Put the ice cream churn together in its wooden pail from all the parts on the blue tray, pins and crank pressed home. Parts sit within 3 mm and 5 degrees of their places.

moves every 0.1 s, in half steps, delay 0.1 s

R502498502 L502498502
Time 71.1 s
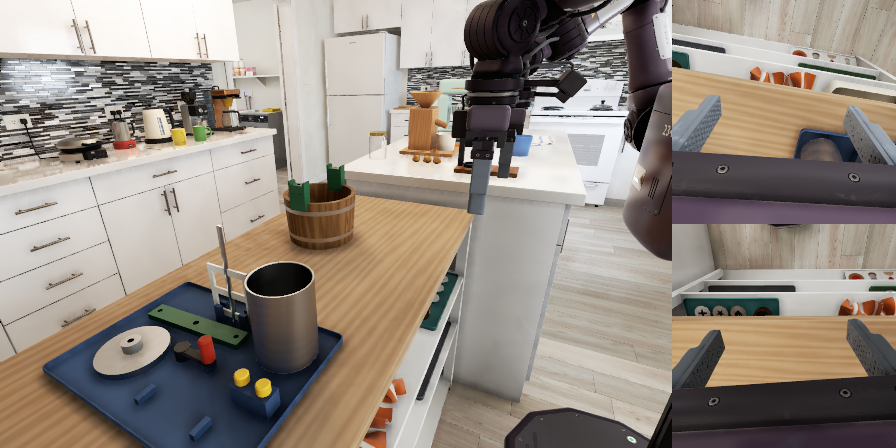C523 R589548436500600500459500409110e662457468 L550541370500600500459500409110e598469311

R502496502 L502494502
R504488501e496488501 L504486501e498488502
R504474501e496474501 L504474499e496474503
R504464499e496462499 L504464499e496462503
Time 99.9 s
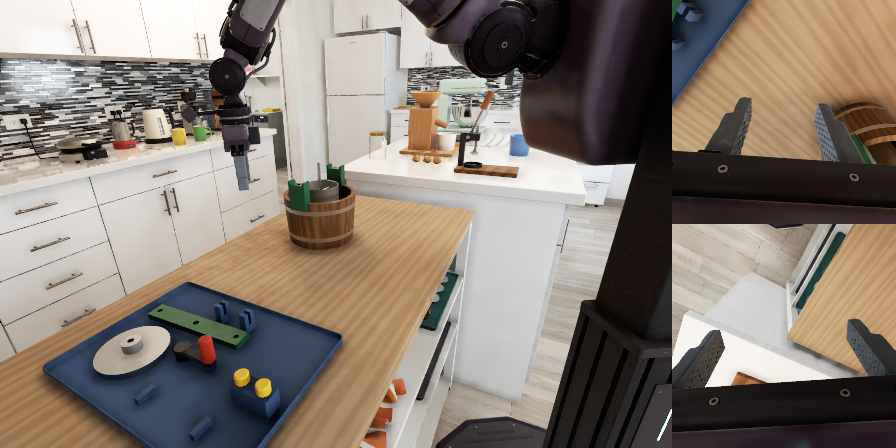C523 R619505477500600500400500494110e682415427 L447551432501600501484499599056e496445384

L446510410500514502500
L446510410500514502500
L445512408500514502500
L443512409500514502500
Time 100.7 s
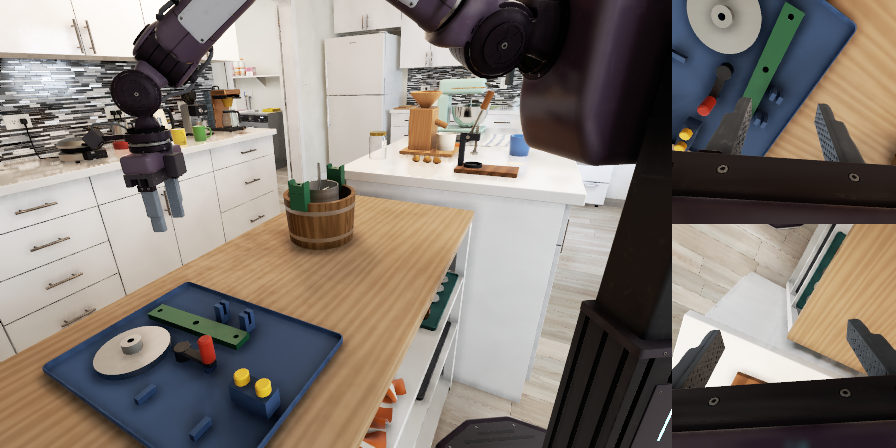C523 R619505477500600500400500494110e682415427 L421557393502600501506499600056e493452382

L451510418500510502500
L458508429500508502500
L469506448
L481502466498502500500
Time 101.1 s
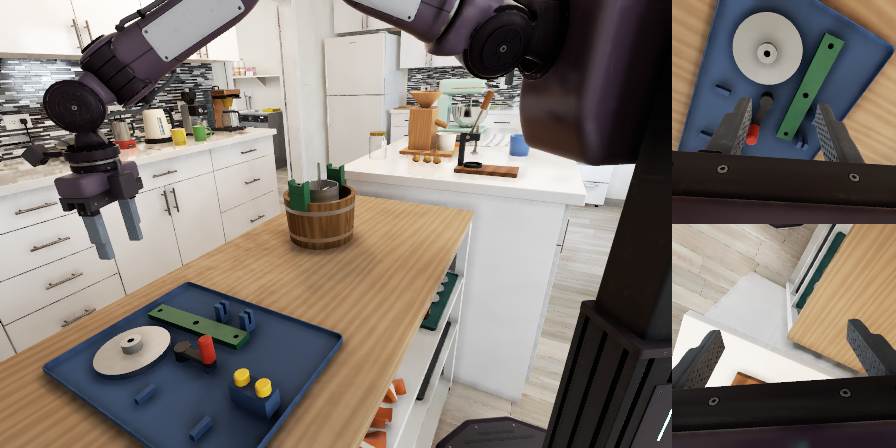C523 R619505476500600500400500494110e682415427 L410560375501600501515499599056e488462382

L492498483
hold
L504498497
hold
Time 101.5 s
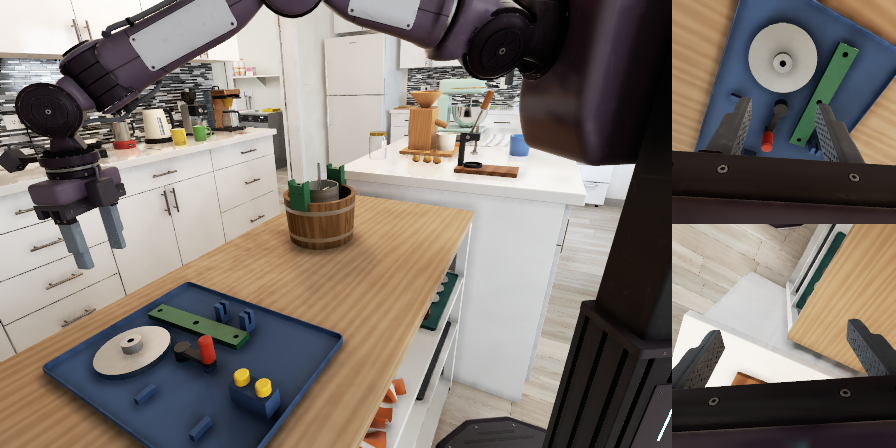C523 R619505477500600500400500494110e682415427 L407560371501600500516500599056e487467382

hold
hold
hold
L504498497
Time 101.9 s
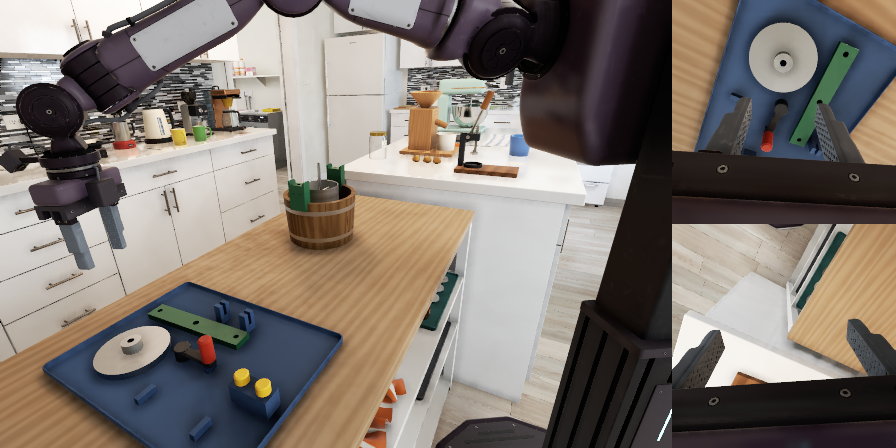C523 R619505476500600500400500494110e682415427 L407560370501600500516500599056e487467382

hold
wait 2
R504502497 L502502498
R504512497e496512503 L502512498e498518500
R502526498e494528503 L504524497e500532500
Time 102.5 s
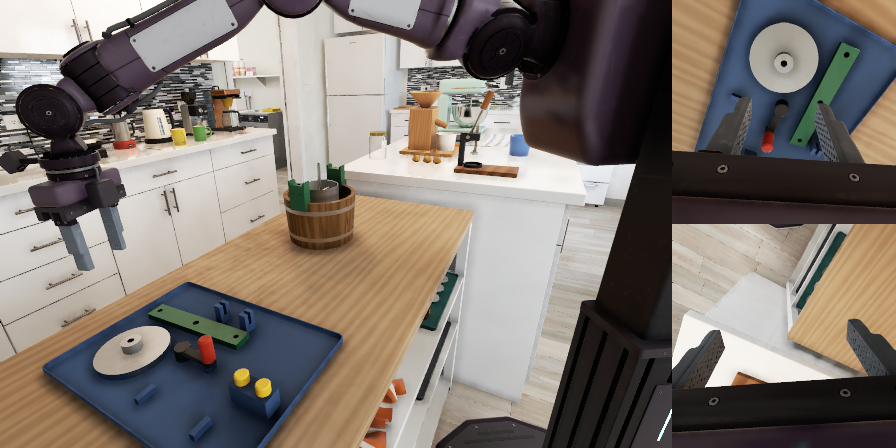C523 R619506477500600500400500494110e682415427 L407561370501600500516500599056e487467382

R502538498e494540503 L504536497e498544500
R502548498e495542505 L502546500e498550500
R504548497e495542507 L504548497e496552503
R504542497e497540504 L504540497e498546500
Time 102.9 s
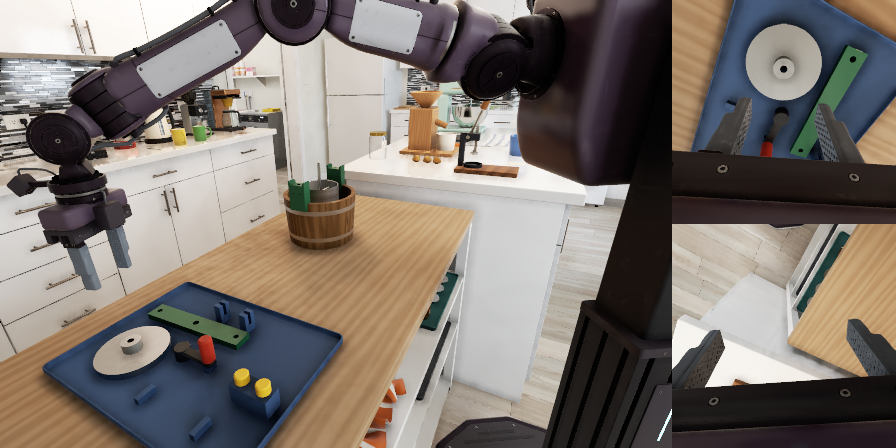C523 R619516476500600500400500494110e682423427 L407570370501600500516500599056e487475382

R502538498e496540503 L502536498e498544500
R502536498e496540501 L502536498e498544502
R504540497e494540501 L504540499e498548500
R504540497e494540501 L504538499e498546500
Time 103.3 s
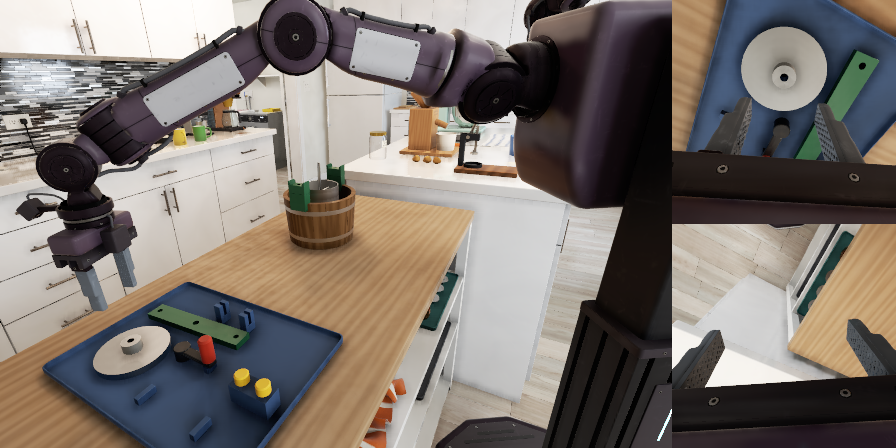C523 R619524476500600500400500494110e682432428 L407579370501600500515500599056e487484382

R502538498e496540503 L502536500e498544500
R502536498e496540503 L502534498e498544502
R502536498e496540501 L504536497e498544500
R502534498e496540499 L504534497e500542500
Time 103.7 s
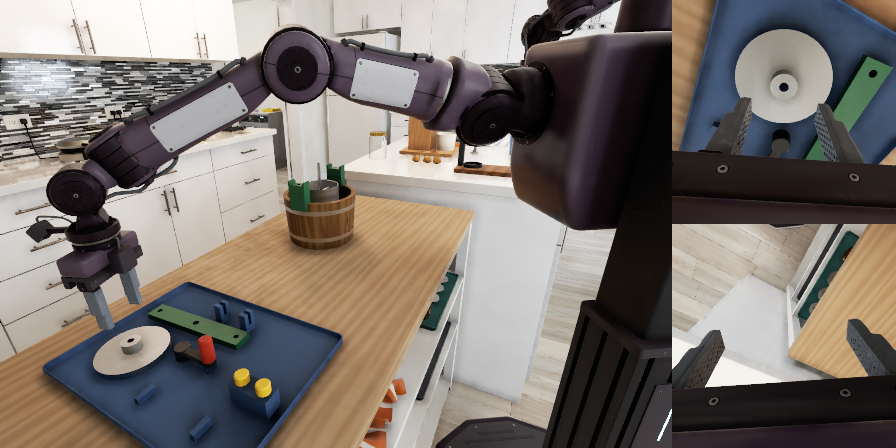C523 R619533476500600500400500494110e682440428 L407588370501600500516500599056e487493382

R504526497e495536495 L502524498e500536502
Re496520497 L502510500e500522502
hold
hold
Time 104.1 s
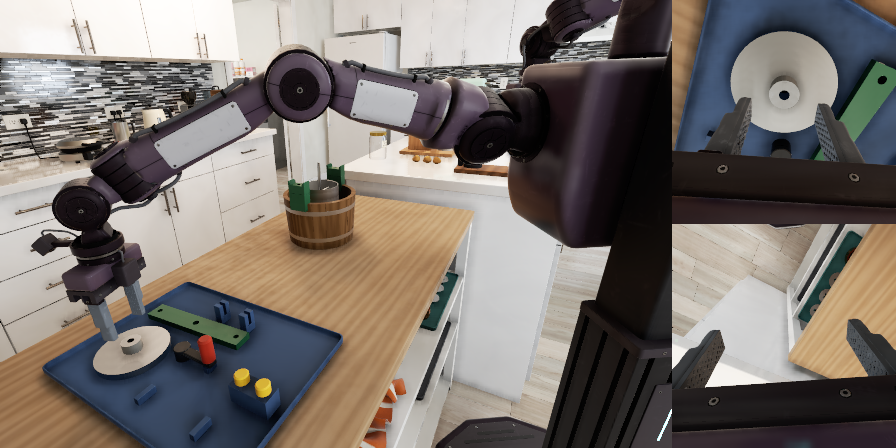C523 R619538476500600500400500494110e682448427 L407593370501600500515500599056e487499382

hold
hold
L502514498500500502500
L500530498
R502500498 L502540500500500502500
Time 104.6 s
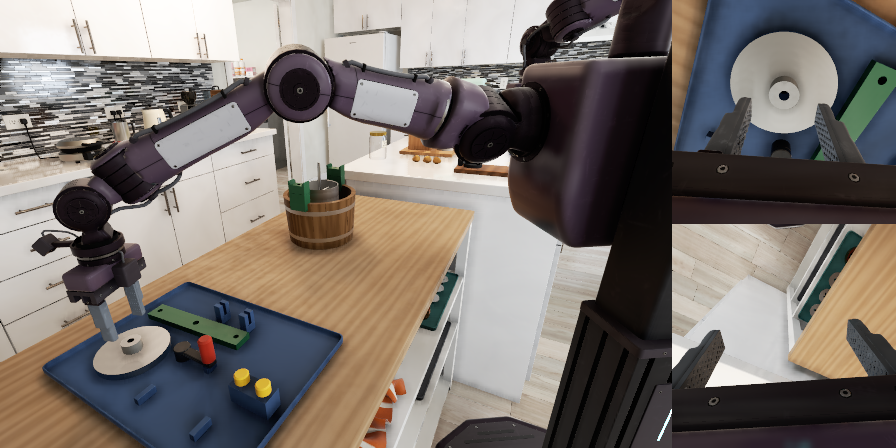C523 R619538476500600500400500494110e682447427 L407594370500600500515500599056e487500382

L502538500500500502460
L502534500500500502460
L502526500500500500460
L504514499
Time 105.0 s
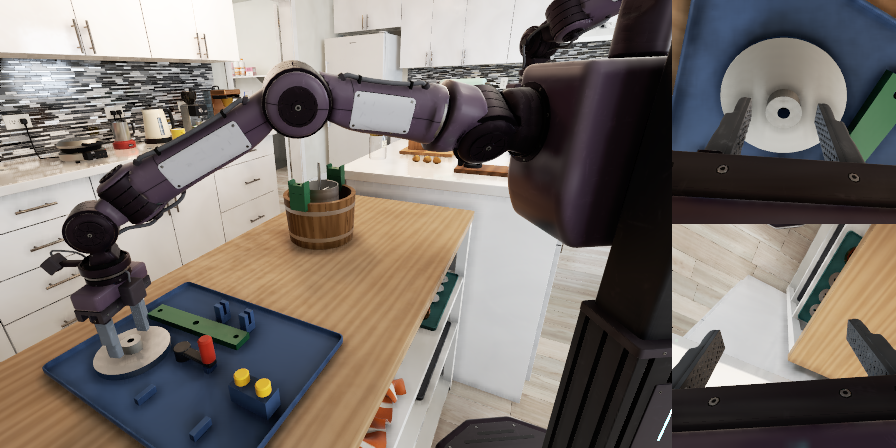C523 R619538476500600500400500494110e682447427 L407603370499600500515500599056e486505382

hold
L504498497500500502460
L504496497500500502468
L504498497500500500500
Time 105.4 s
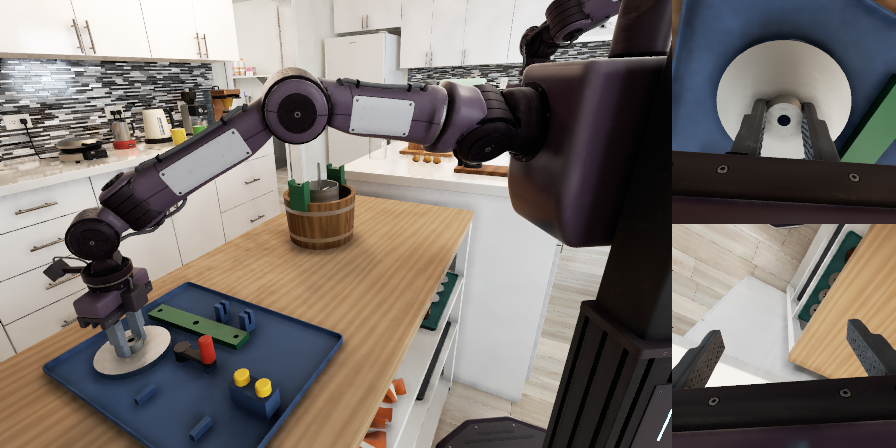C523 R619538476500600500400500494110e682447427 L407605370499600500516500599029e485506382

L502498498
hold
hold
hold
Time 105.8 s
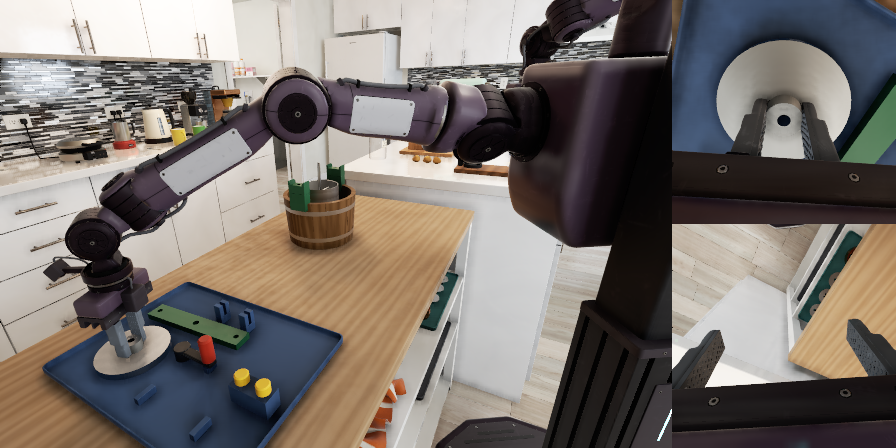C523 R619538476500600500400500494110e682447427 L407605370499600500516500599029e485507382

R502496498 L504494497
R502486498e496488503 L504484497e498494502
R504472497e496472503 L502470498e498480502
R504460499e496460501 L502458500e498466502
R504452497e494458499 L504448499e500458502
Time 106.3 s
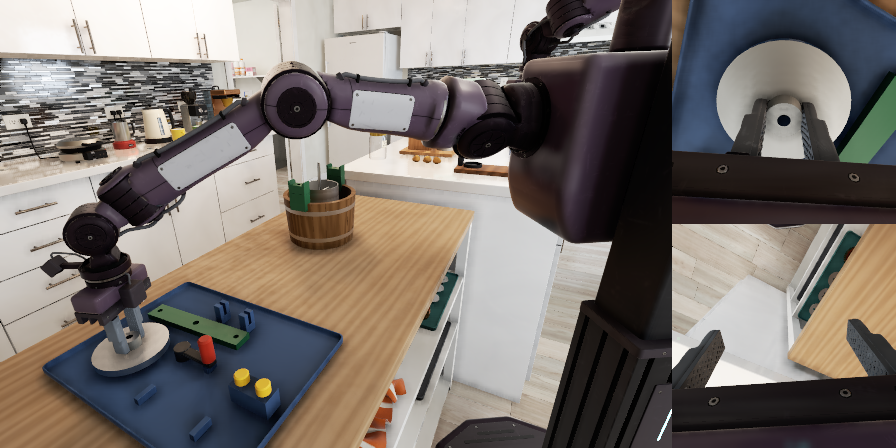C523 R619535476500600500400500494110e682444427 L406602370500600500515500599029e485504382

R504450497e496458497 L504444499e500456502
R502454498e496460501 L504450499e500462502
R502460498e494460503 L504458499e498468502
R502460498e494460503 L502460500e498468502
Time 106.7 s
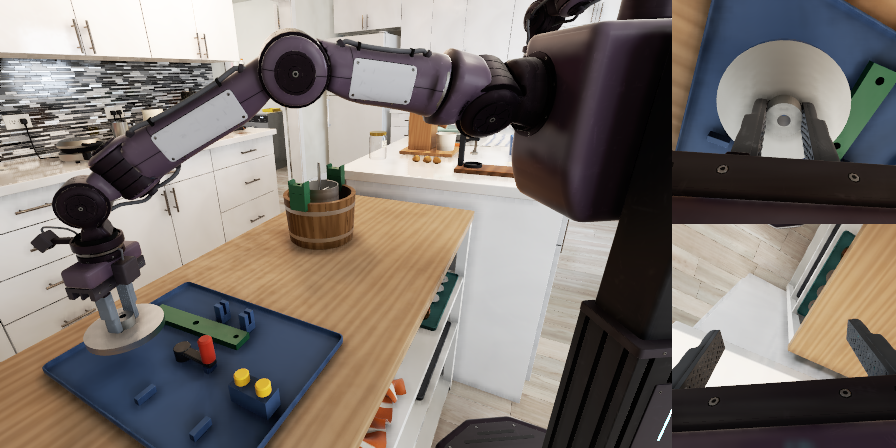C523 R619524476500600500400500494110e682435426 L407591370500600500515500599029e486493382

R504460497e494460503 L504458499e498466502
R504460497e496460503 L504458497e498466502
R504462497e495460505 L504458497e498468502
R504460497e494460503 L504456499e498466502
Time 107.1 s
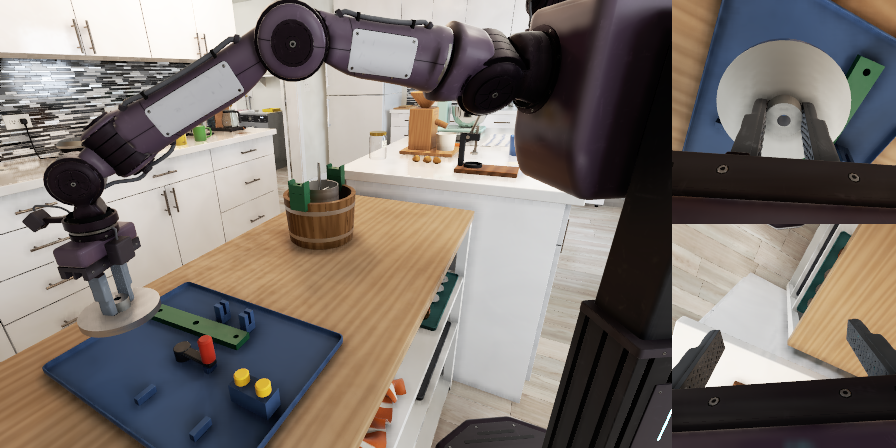C523 R619515476500600500400500494110e682426426 L406582370500600500515500599029e486484382

R502460498e494460503 L502458500e498466502
R502460498e494460503 L504458497e498468502
R502464498e495460505 L504464499e498470502
R504476497e495466509 L504474499e496478503
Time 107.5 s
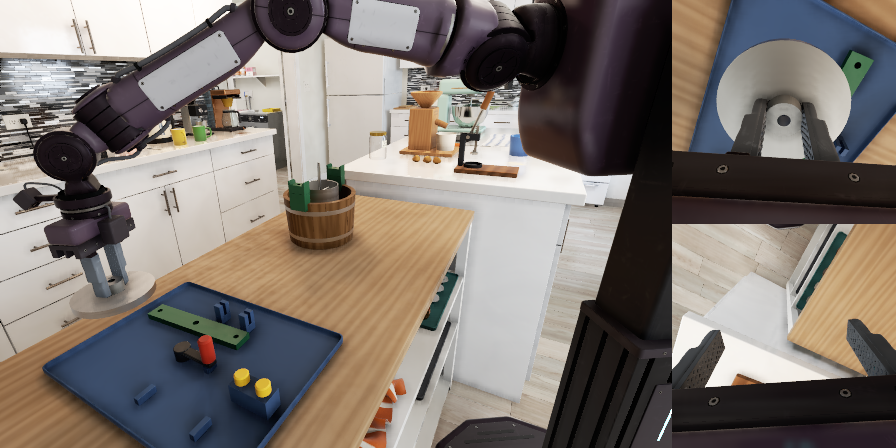C523 R619507476500600500400500494110e682417426 L407573370500600500516500599029e486476382

L504488499
hold
hold
hold
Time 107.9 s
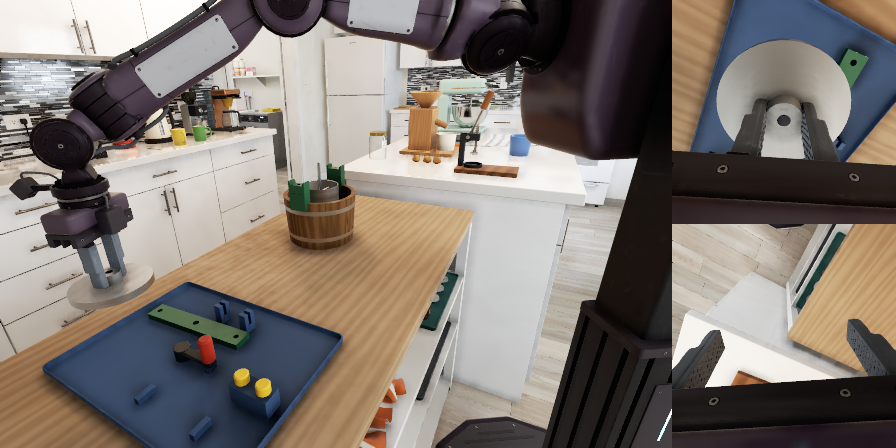C523 R619504476500600500400500494110e682413427 L407571371500600500516500599029e485472382

R504496497
L506494499
L516490516
L529486536
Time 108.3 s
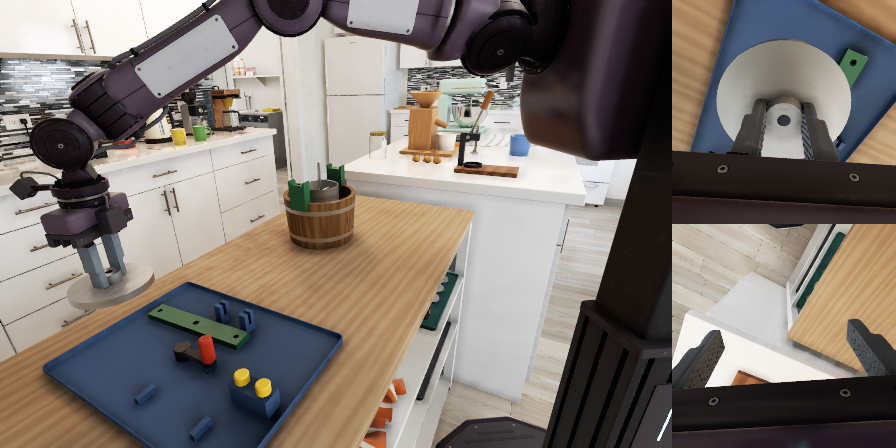C523 R619504476500600500400500494110e682413427 L407570371500600500516500599029e485472382

L545482561
L555476577
L560474585
L560476585
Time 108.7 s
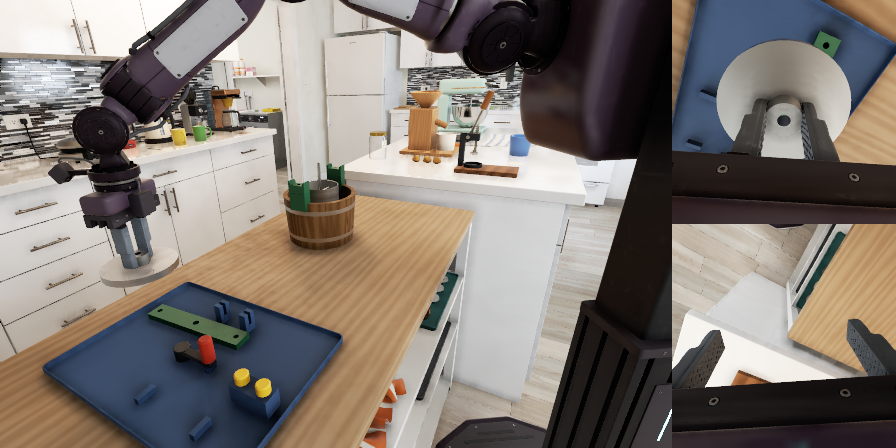C523 R619504477500600500400500494110e682413427 L415567383499600500516500599029e488460382

L558476583
L558476583
L560476585
L560476585
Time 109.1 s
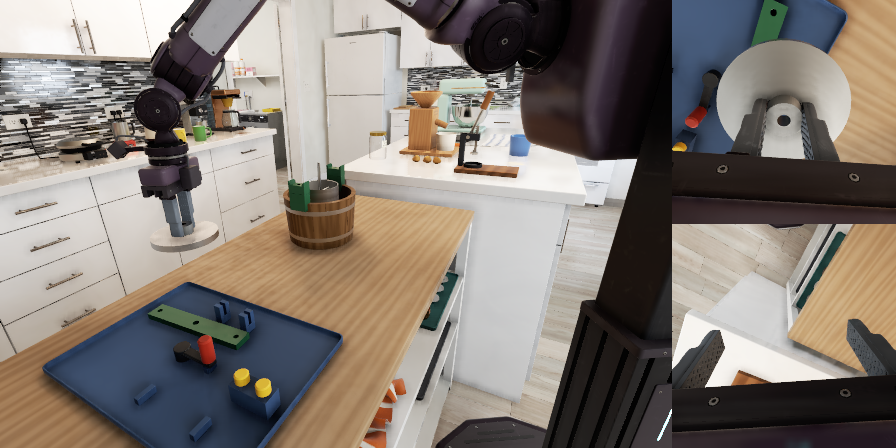C523 R619504477500600500400500494110e682413427 L427562402499600500515500599029e492451382

L560476583
L560476583
L558476585
L558476585
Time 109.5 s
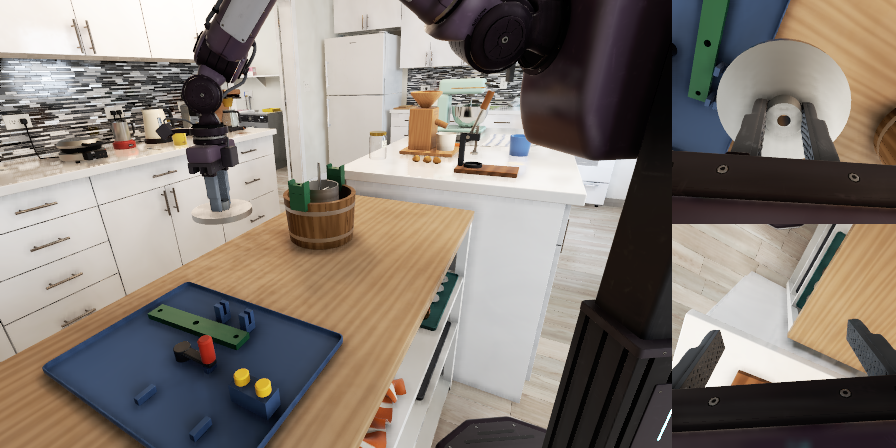C523 R619504477500600500400500494110e682413427 L440557422499600500516500599029e495446383

L560478583
L560478583
L560478585
L560478585
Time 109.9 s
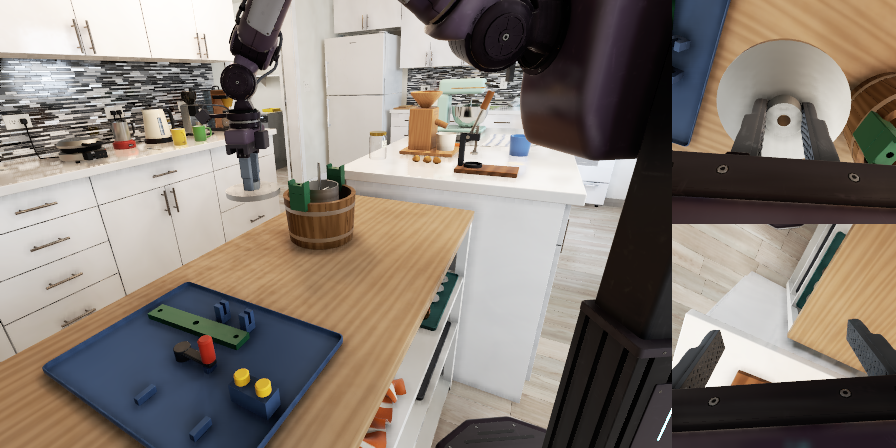C523 R619504477500600500400500494110e682413427 L452553441499600500515500599029e494446387

L560478585
L558478585
L558480583
L558482583
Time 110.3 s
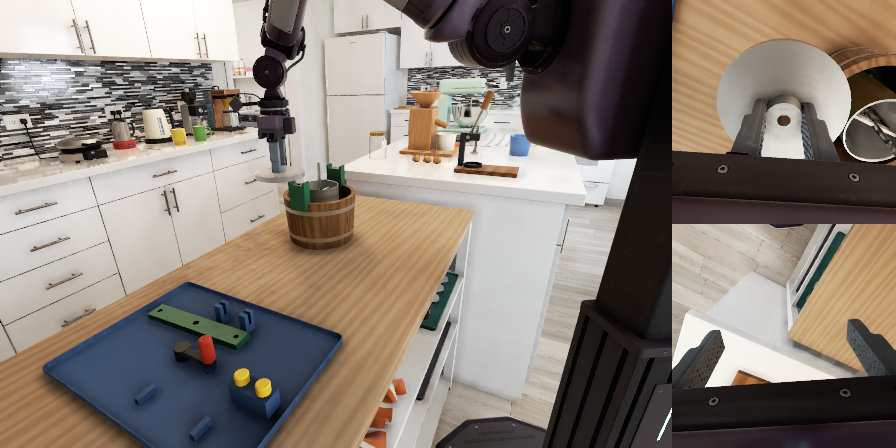C523 R619504477500600500400500494110e682413427 L465549460499600500516500599029e492449395

L560484585
L560484585
L557488579
L550494568
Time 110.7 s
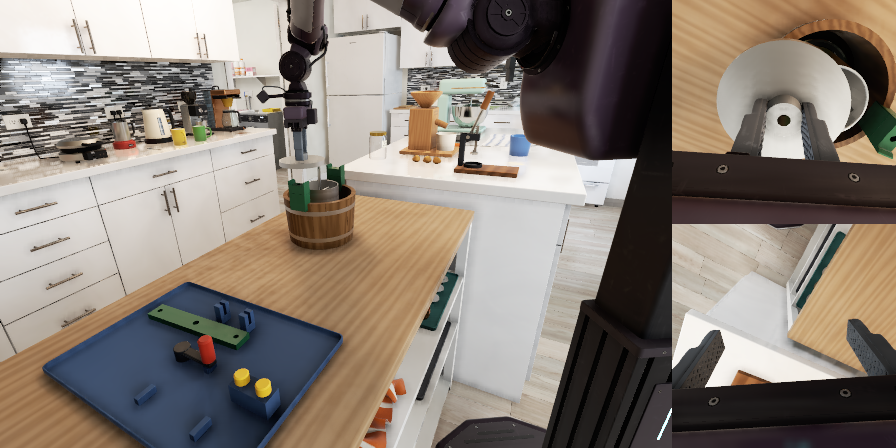C523 R619504477500600500400500494110e682413427 L477546479499600499515501599029e493449410

L537500550
L524502531
L514500514
hold
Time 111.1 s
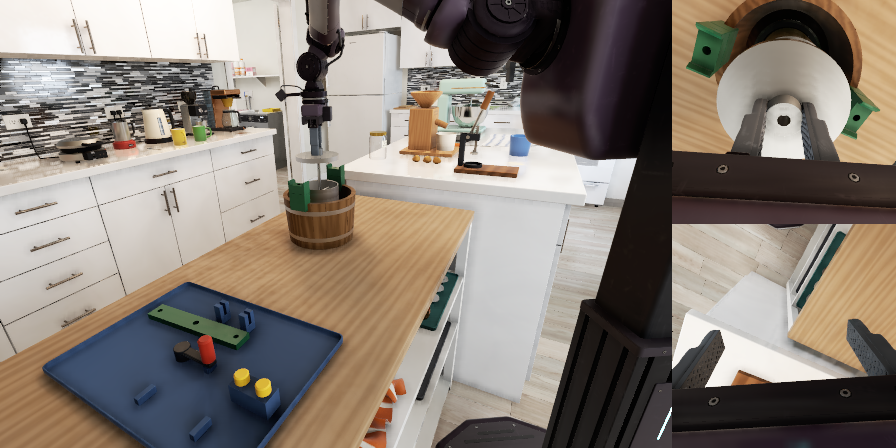C523 R619504477500600500400500494110e682413427 L485546491499600500516500599029e497448421

hold
hold
hold
hold
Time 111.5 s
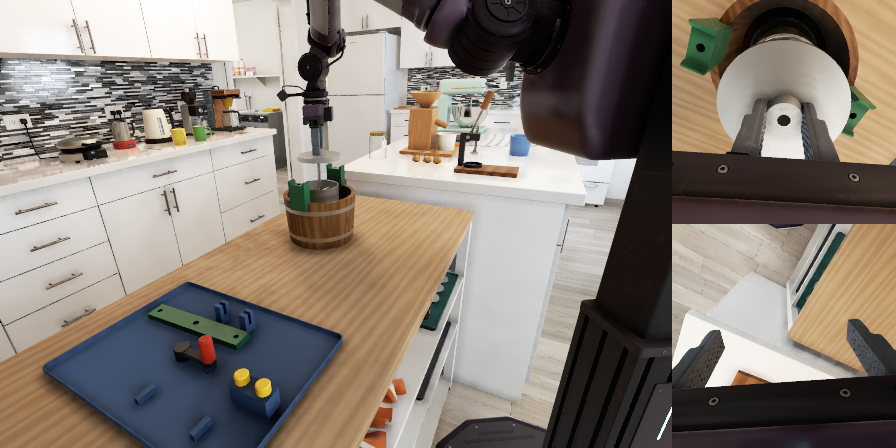C523 R619503476500600500400500494110e682413426 L486546492500600500516500599029e497448421

L502496498
hold
hold
L499506496
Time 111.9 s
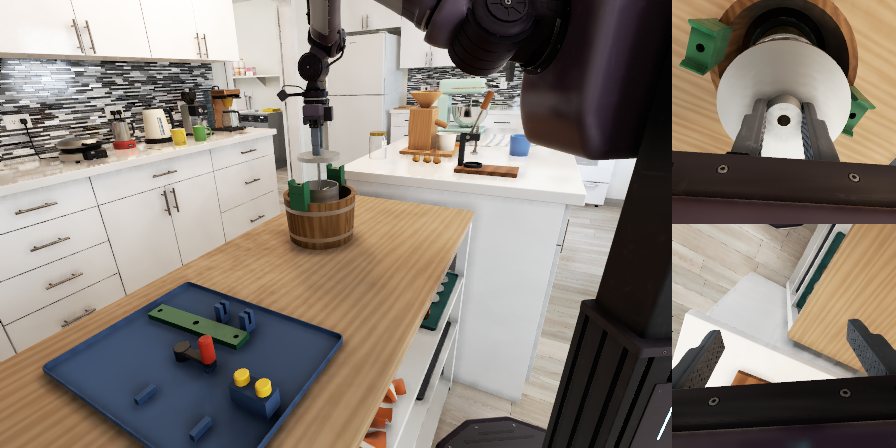C523 R619504477500600500400500494110e682413427 L486546492500600500516500599029e497448421

L499516496
L500524498
L502530498
L502534498
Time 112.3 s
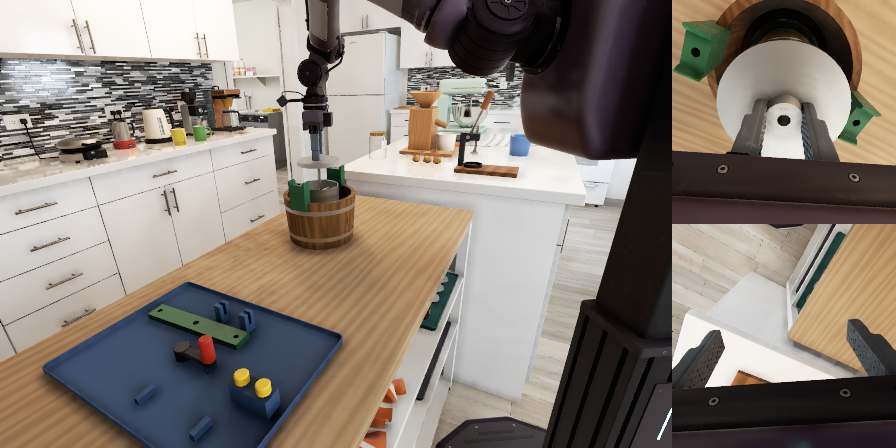C523 R619504477500600500400500494110e682413427 L485551492500600500515500599029e496449422

L504536497
L502542498
L503544496
L503534496
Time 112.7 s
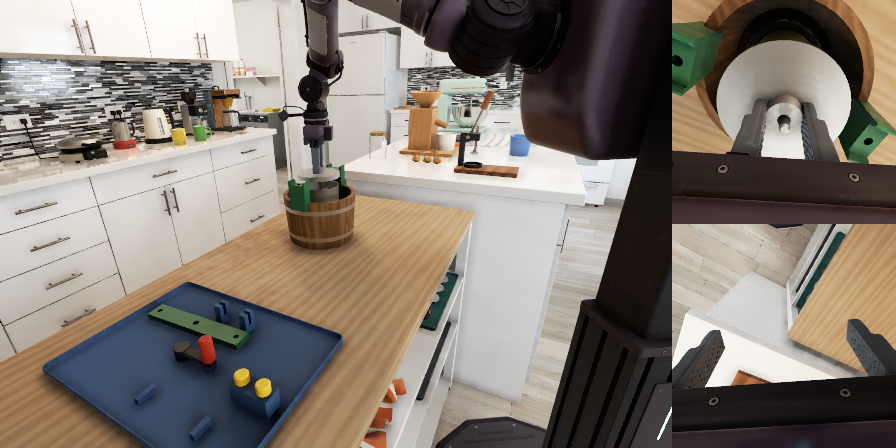C523 R619504477500600500400500494110e682413427 L485560492500600500516500599029e496453425

L502524498
L502518498
L504514497
hold
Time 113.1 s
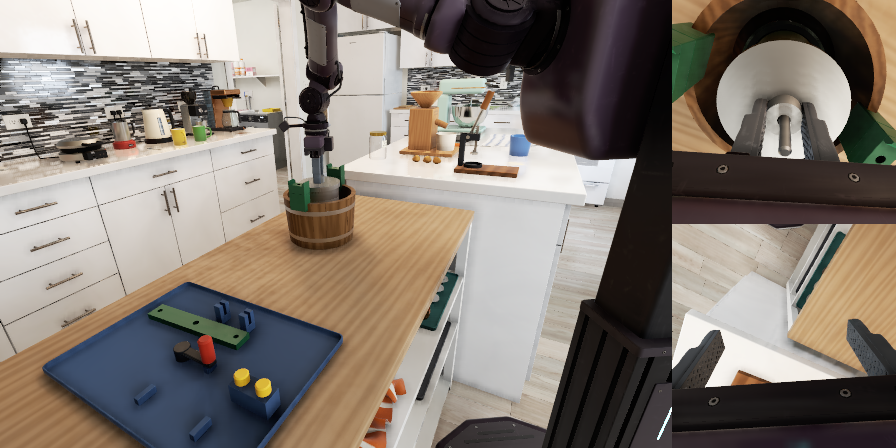C523 R619504477500600500400500494110e682413426 L485566492500600500516500599029e495456427

L502500498
hold
hold
L502498498500500500523
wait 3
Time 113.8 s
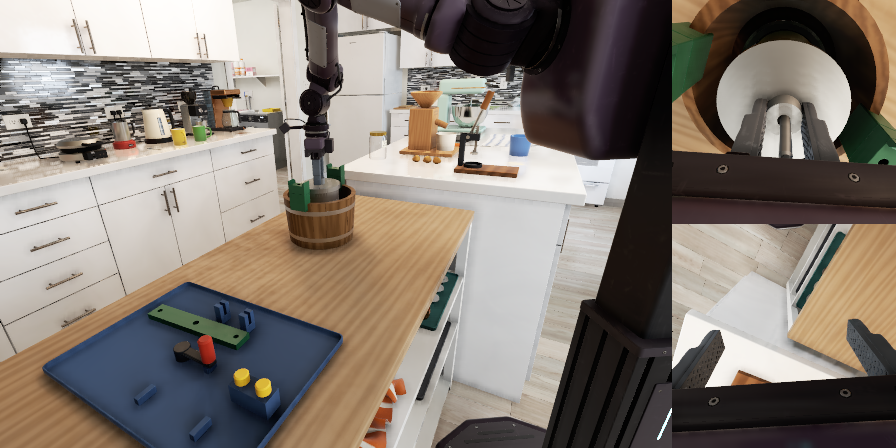C523 R619504477500600500400500494110e682413427 L485567492500600500516500599029e495457427

hold
hold
L501484496
L501462496
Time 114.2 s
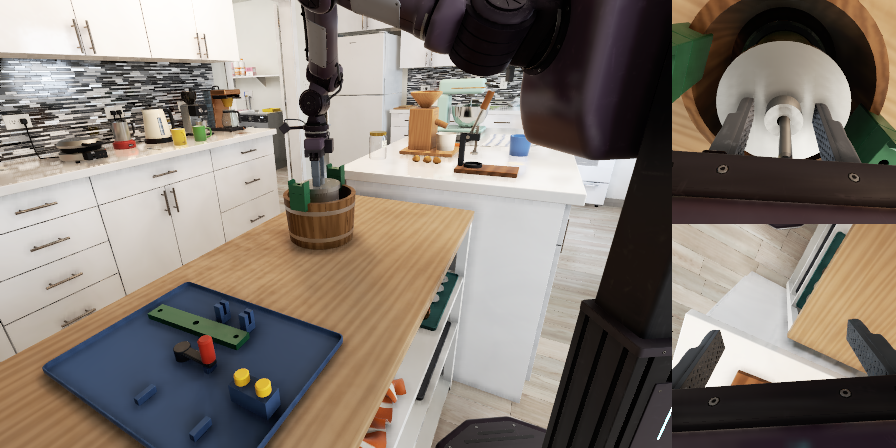C523 R619504477500600500400500494110e682413427 L485567492500600500516500599052e495457427

L501438496
L501416492
L488422469500502500500
L467454436500504500500
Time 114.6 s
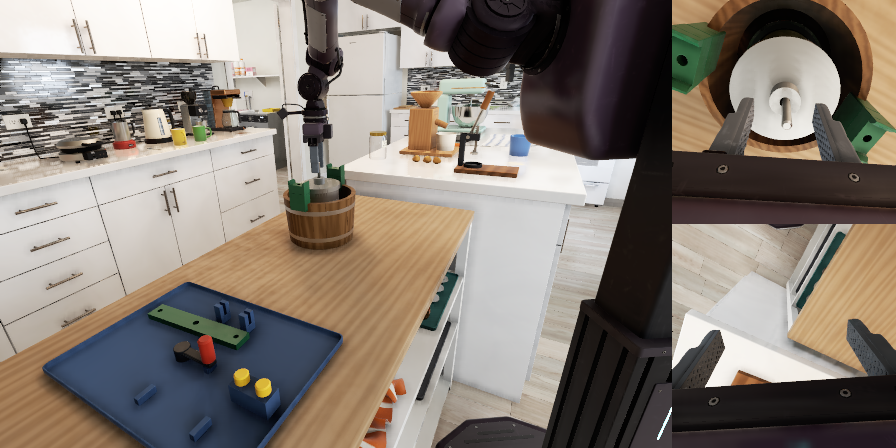C523 R619504477500600500400500494110e682413427 L485555491500600500516500599052e495451423

L453488409500504500500
L451504404500506500500
L451512406498508500500
L453516407498508500500e496500438
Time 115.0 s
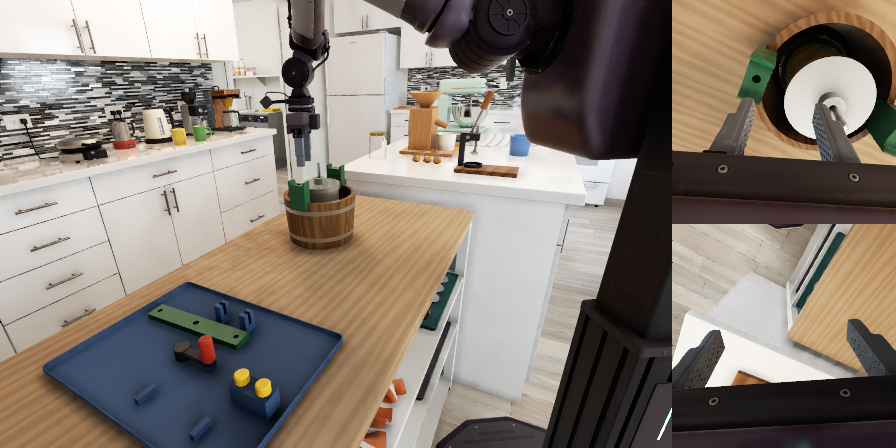C523 R619503476500600500400500494110e682413427 L476550475500600501519499598052e490452405

L455520407498508500500e505488445
L455522409498506502500e508484455
L455526409500506500500
L453530407500508500500
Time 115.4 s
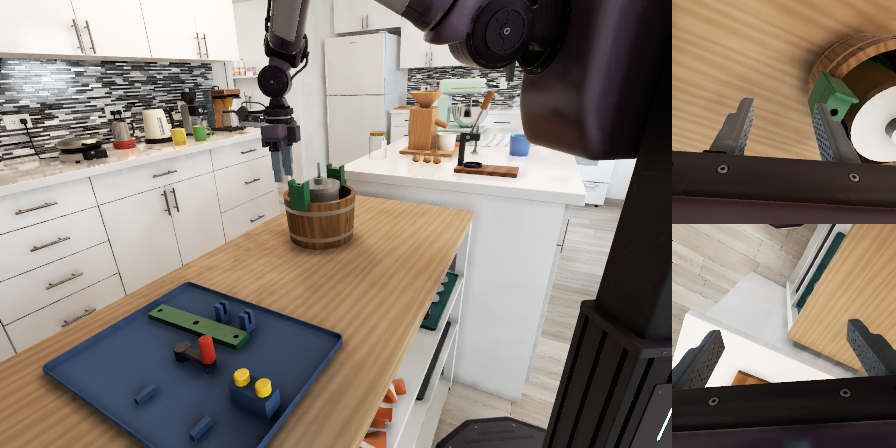C523 R619504477500600500400500494110e682413427 L465554455500600500525500597052e491450392

L453532409500508500500
L454534411500506500500
L456536413500506502500
L456536415500506502500
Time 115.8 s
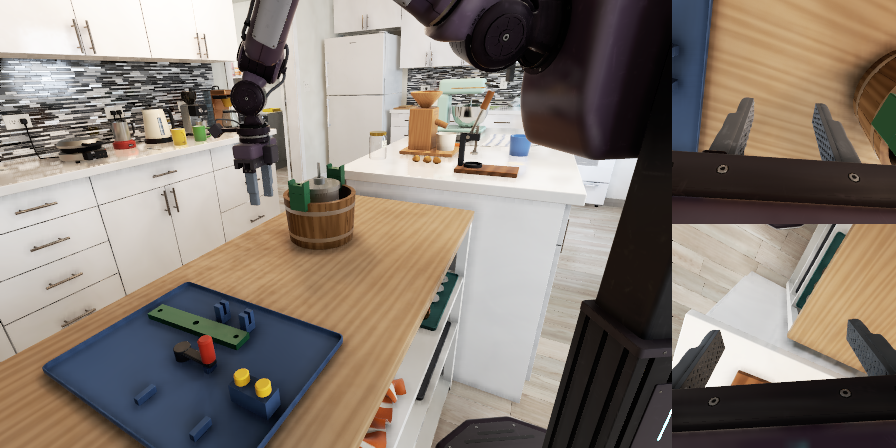C523 R619503476500600500400500494110e682413427 L454562435501600501530499595052e493448385

L456538413498506500500
L458542415500508500500
L459544417500508502500
L457546417500506502500
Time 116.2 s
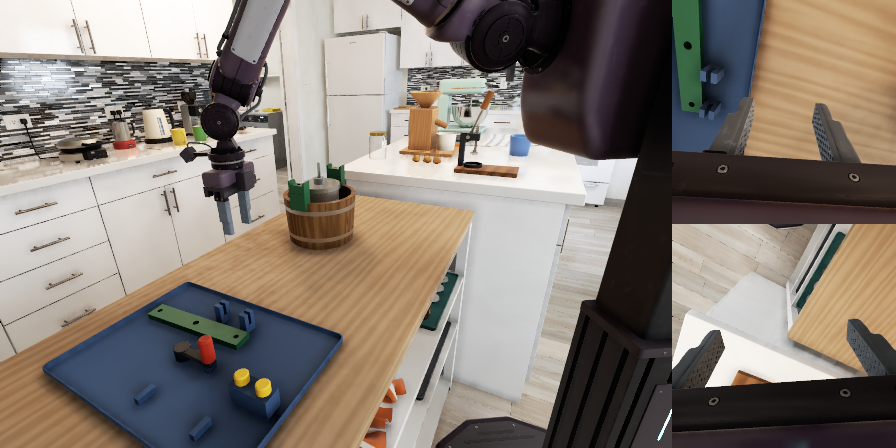C523 R619504477500600500400500494110e682413427 L445571417501600500535499594052e492450383

L459548419500506500500
L459550421500508500500
L462550426500506502500
L467546434500504502500
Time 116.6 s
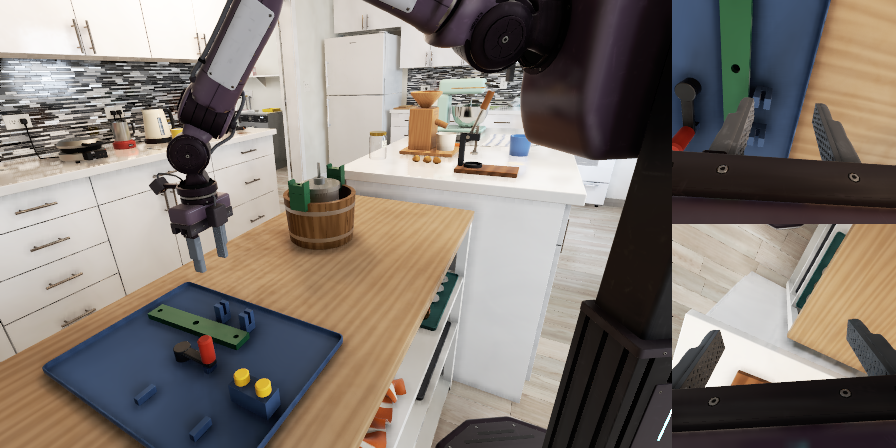C523 R619503476500600500400500494110e682413427 L435582399501600500540499591052e489457384

L475538449500504502500
L485530466
L493518481
L499506492
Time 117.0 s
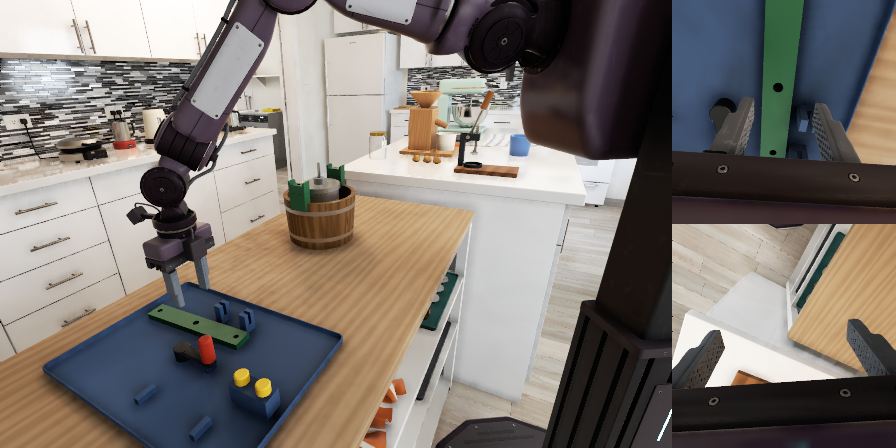C523 R619504476500600500400500494110e682413427 L429592388500600500543499590052e486466385

hold
L502498498
hold
hold
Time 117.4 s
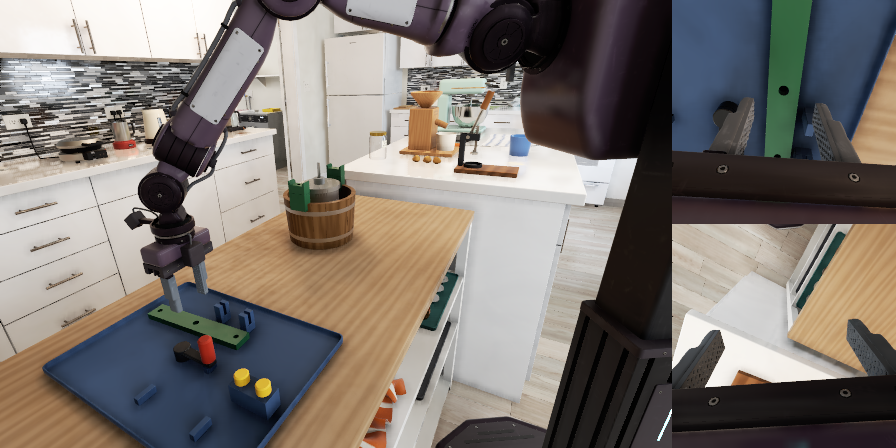C523 R619504477500600500400500494110e682413427 L428593387500600500543500590052e486467385

L504520497
L504540497
L502548500
L502546498
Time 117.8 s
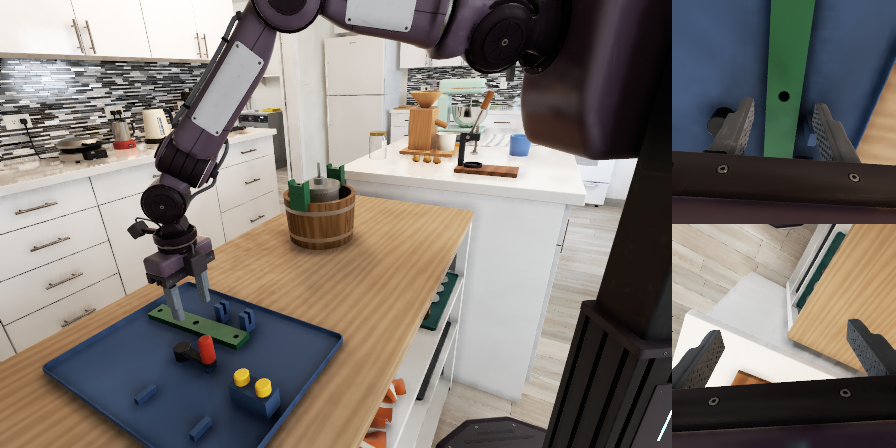C523 R619504477500600500400500494110e682413427 L428599387500600500543500590052e485471386

L502540500500500500500
L502532500
L504518497
hold
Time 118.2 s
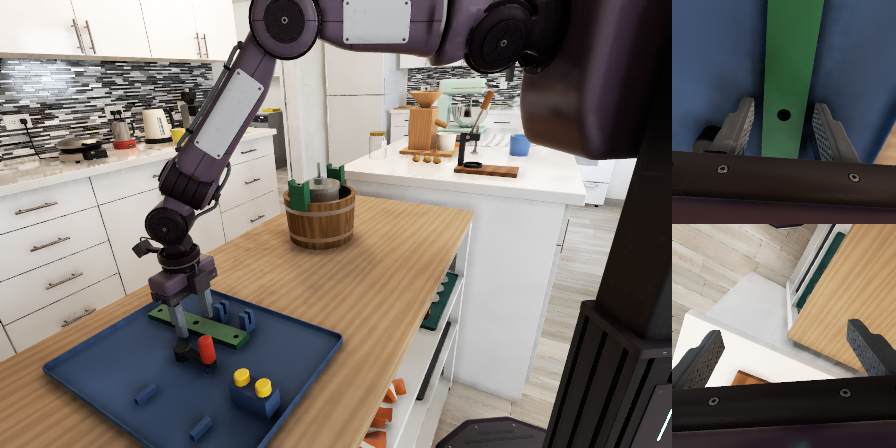C523 R619504477500600500400500494110e682413427 L428607387500600500543500590052e484480389

L502498498
L502498498500500500460
L502498498500500500460
L502498500500500500460
L502498500500500500460
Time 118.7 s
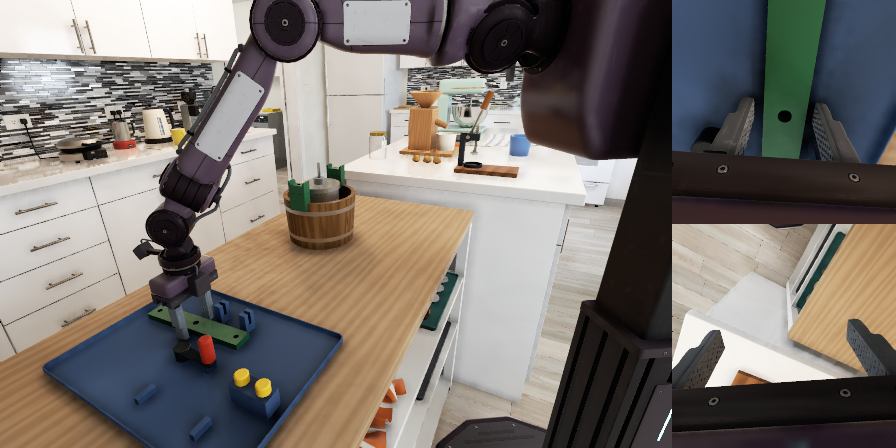C523 R619504477500600500400500494110e682413427 L428608387500600500543500590048e483480389

L502496498500500500464
hold
hold
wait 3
L502474500
